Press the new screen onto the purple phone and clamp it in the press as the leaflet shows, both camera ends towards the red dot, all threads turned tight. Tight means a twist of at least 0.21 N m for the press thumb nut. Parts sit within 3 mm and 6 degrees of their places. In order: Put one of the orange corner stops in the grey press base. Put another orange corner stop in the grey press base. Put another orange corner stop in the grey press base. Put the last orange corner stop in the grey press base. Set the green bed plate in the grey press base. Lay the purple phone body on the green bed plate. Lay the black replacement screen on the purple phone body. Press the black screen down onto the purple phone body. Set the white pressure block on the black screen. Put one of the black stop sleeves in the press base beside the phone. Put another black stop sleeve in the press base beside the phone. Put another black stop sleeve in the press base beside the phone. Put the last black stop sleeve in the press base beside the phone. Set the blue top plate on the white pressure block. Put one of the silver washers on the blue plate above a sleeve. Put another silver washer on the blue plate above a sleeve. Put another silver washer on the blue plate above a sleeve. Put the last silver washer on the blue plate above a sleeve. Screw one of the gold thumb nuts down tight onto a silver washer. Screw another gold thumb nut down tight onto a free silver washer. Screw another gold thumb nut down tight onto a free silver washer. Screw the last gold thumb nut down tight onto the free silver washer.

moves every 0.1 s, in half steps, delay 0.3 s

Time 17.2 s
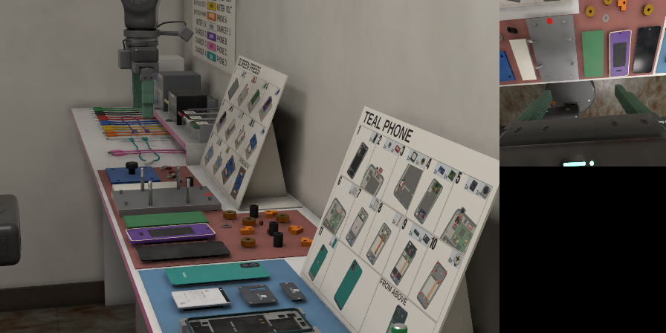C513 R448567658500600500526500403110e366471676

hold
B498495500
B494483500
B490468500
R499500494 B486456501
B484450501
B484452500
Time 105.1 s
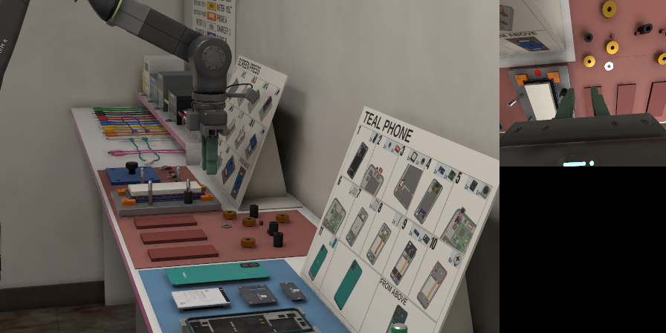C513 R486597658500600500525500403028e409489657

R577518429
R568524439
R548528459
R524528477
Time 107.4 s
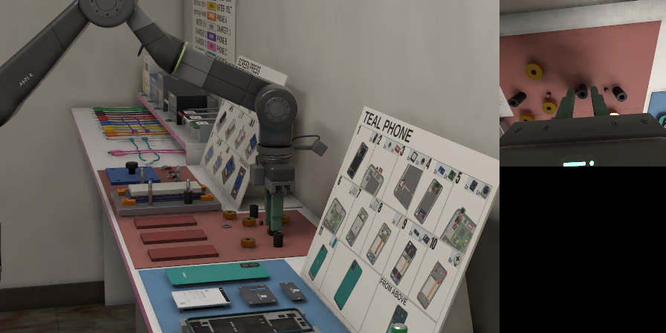C513 R513618633500600500525500403028e434511647

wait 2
R498478502
R495456507
R478440526
R458436550
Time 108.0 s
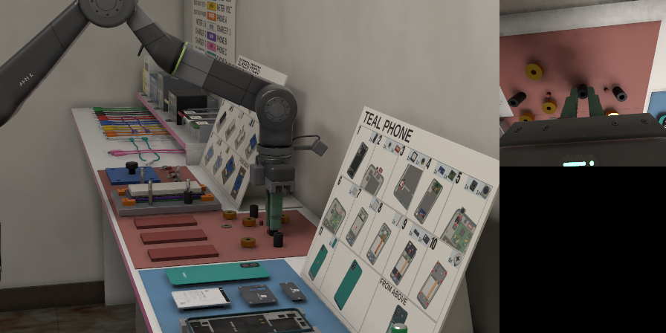C513 R513617633500600500525500403016e434511647

R444444571
R437460582
R434474587
R430480588
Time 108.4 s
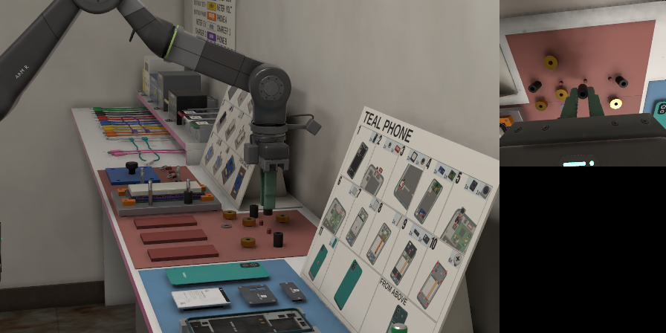C513 R507605641501600500525500403016e424501652

R430484588
R430486588
R431490590
R431492590
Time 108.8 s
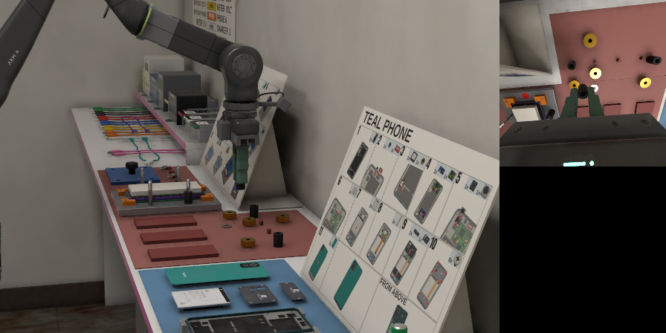C513 R493600660500600500525500403016e412492660

R430494588
R430494588
R433496583
R440498576
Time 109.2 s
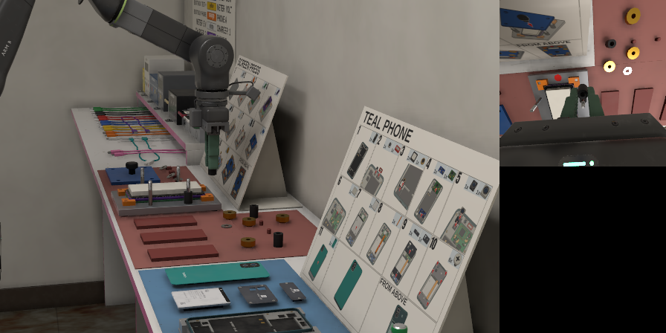C513 R478598679501600500525500403016e401486667

R453498557
R470498538
R485498517
hold
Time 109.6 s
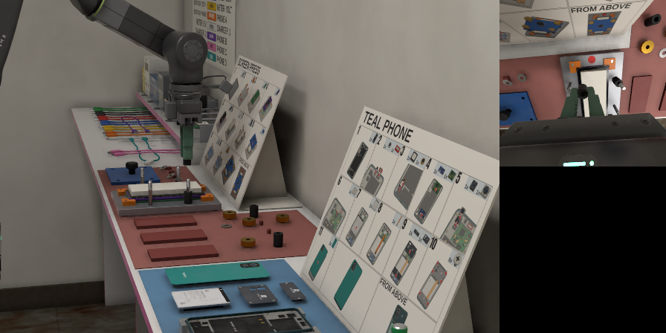C513 R465598697500600500525500403016e393484673

hold
hold
hold
R500506498
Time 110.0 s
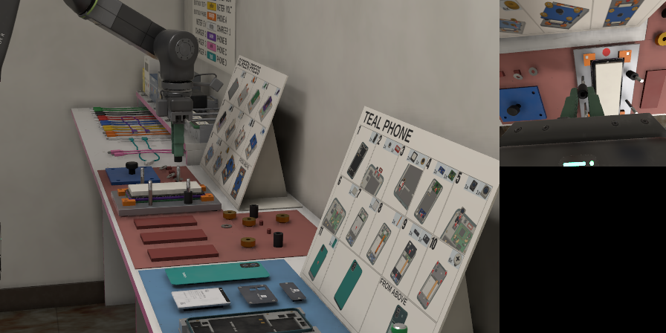C513 R462597700500600500525500403016e393483674

R500512498
R500514498
R498512500
R498520498
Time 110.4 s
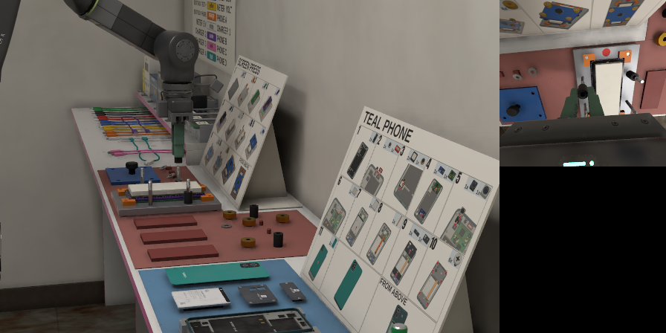C513 R462599700500600500525500403016e393484674

R498532498
R498544498
R498550498
R498542500
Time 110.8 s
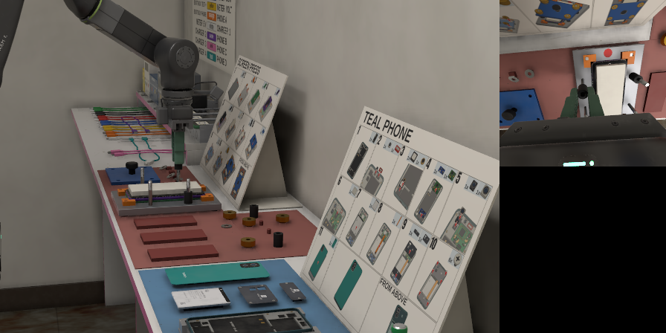C513 R462604700500600500525500403016e396486676

R498528500
R498512498
hold
hold
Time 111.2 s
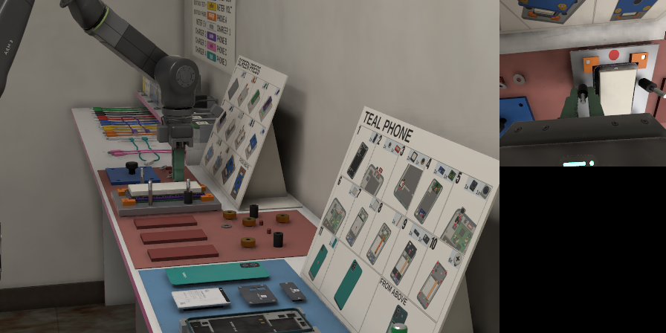C513 R462613700500600500525500403016e400489679

R500500498500500500510
R500500498500500500509
hold
hold
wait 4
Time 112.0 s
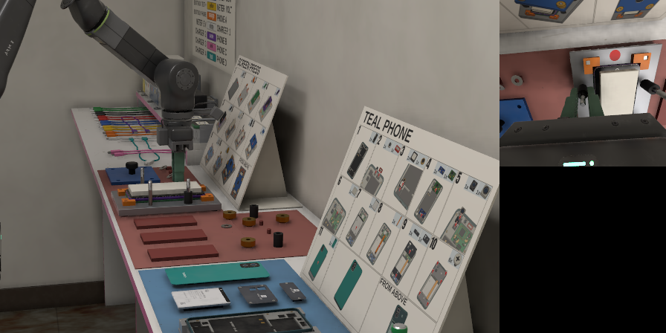C513 R462613700500600500525500403016e400489679

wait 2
R498480500
R498460500
R498440498
R501432494500500500503
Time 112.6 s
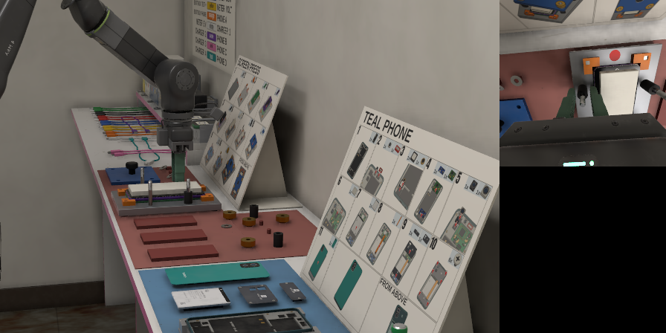C513 R462613700500600500525500403025e400489678

R512446478
R525468459
R539484436
R550490418
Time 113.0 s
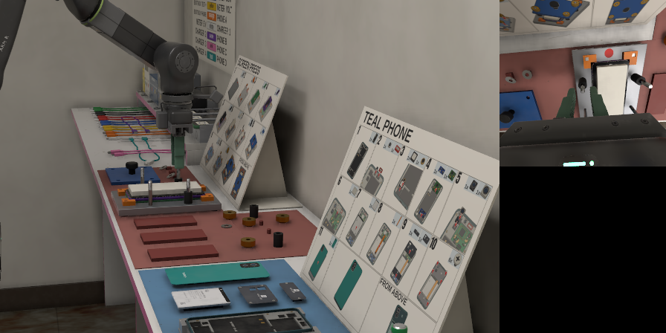C513 R463600699500600500525500403025e394484674

R555496409
R555498409
R553500411
R555498411
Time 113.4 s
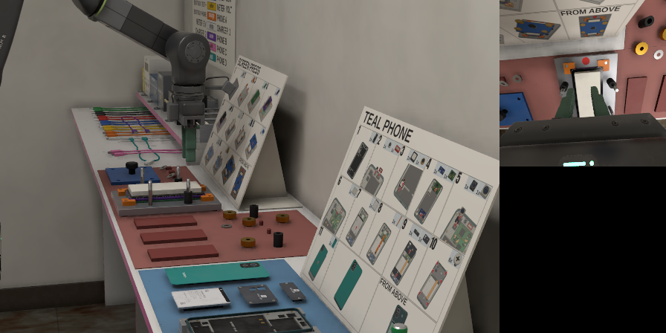C513 R472597685500600500525500403028e399485667

R555500411
R555502411
R553502411
R555502411
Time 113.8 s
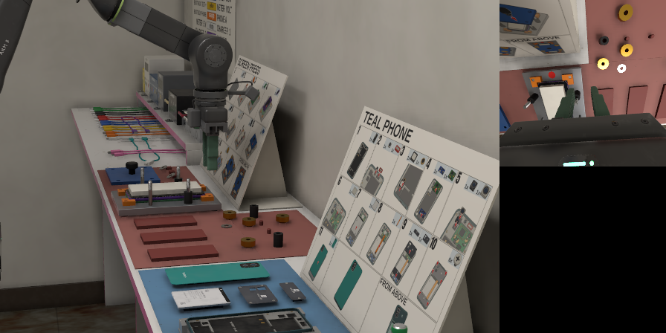C513 R484597665500600500525500403028e408489660

R555504411
R555506411
R553508411
R552510414
